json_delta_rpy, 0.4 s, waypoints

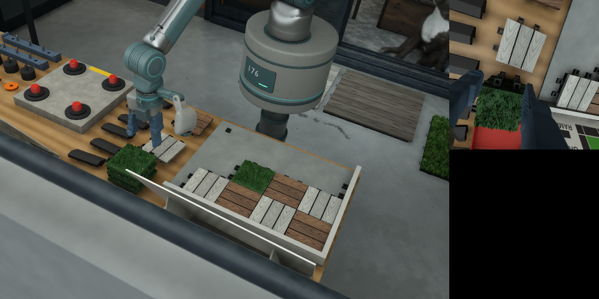R 709 94 111, -3 7 -100, -28 96 8, 66. Base. Camera 1240 804 919, -55 -48 -68, -71 70 8

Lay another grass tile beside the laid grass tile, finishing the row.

{"arm": {"position": {"x": 1.9, "y": -1.8, "z": -45.4}, "rotation": {"roll": 0.4, "pitch": -0.2, "yaw": -0.5}}}
